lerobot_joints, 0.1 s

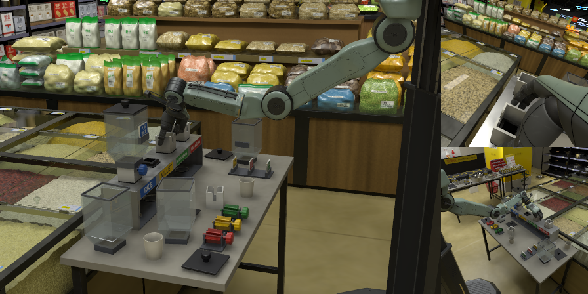R joints 27 51 51 -39 -86 99, 697 -470 910, 28 -19 -94, -54 -84 0, 75, tips 20 8 149, 31 103 150, 9 103 150, -14 48 79. Torso joints 603. Base. Camera 1031 1436 1512, -26 -91 -32, -96 28 -1
{"j1.pos": 27.5, "j2.pos": 50.5, "j3.pos": 50.7, "j4.pos": -38.9, "j5.pos": -86.5, "j6.pos": 99.4, "grip.pos": 65, "thumb_x.pos": 19.7, "thumb_y.pos": 8.5, "thumb_z.pos": 148.7, "index_x.pos": 31.0, "index_y.pos": 102.9, "index_z.pos": 150.4, "middle_x.pos": 8.5, "middle_y.pos": 102.7, "middle_z.pos": 149.9, "ring_x.pos": -13.8, "ring_y.pos": 48.2, "ring_z.pos": 78.5, "t1.pos": 603.5, "forward.pos": 0.0, "left.pos": 0.0, "turn_left.pos": 0.0}

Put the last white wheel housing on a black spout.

{"j1.pos": 27.3, "j2.pos": 50.4, "j3.pos": 54.8, "j4.pos": -39.1, "j5.pos": -89.4, "j6.pos": 96.9, "grip.pos": 66, "thumb_x.pos": 19.9, "thumb_y.pos": 7.7, "thumb_z.pos": 148.7, "index_x.pos": 31.0, "index_y.pos": 103.1, "index_z.pos": 150.4, "middle_x.pos": 8.5, "middle_y.pos": 103.4, "middle_z.pos": 149.9, "ring_x.pos": -13.8, "ring_y.pos": 48.3, "ring_z.pos": 78.7, "t1.pos": 603.4, "forward.pos": 0.0, "left.pos": 0.0, "turn_left.pos": 0.0}
